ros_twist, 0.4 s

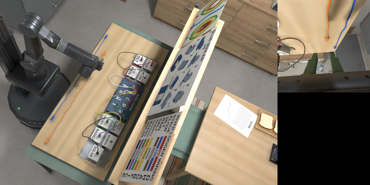R 463 182 115, -1 79 -61, -100 -2 0, 30. Base. Camera 859 -644 1667, -4 43 -90, 90 41 16

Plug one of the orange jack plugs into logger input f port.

twist: {linear: {x: -0.042, y: 0.106, z: -0.067}, angular: {x: 0.08, y: 0.00, z: -0.05}}
gripper: {position: 0.030}
cmd_vel: {linear: {x: 0.000, y: 0.000}, angular: {z: 0.000}}
